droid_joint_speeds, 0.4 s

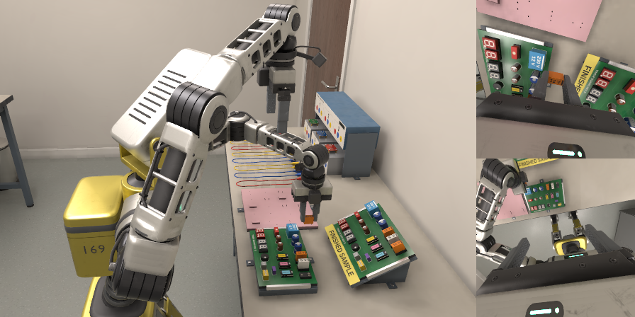R joints 160 -13 -130 48 -8 110 -132, 337 52 476, 0 0 -100, 0 -100 0, 110. L joints 94 40 -96 91 92 -86 -41, 490 188 90, 1 0 -100, 100 -4 1, 28. Torso joints 412. Base. Camera 149 -753 793, 11 88 -46, 99 -12 1

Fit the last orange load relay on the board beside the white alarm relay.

[0.02, 0.02, 0.00, 0.08, 0.00, -0.05, 0.01, 0.00, -0.06, -0.59, 0.06, 0.08, -0.03, 0.00, 0.65, 1.00, 0.011, 0.000, 0.000, 0.000]
